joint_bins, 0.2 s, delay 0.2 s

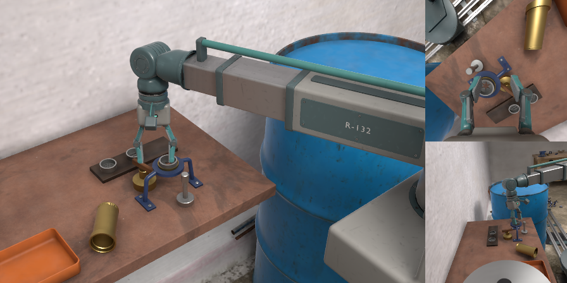R joints -20 87 133 65 9 -93 54, 630 250 130, -16 11 -98, 56 83 1, 58. Torso joints 631. Camera -279 803 929, 64 -50 -58, -61 -79 1

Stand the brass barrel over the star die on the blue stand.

127 120 139 140 152 121 130 185 128
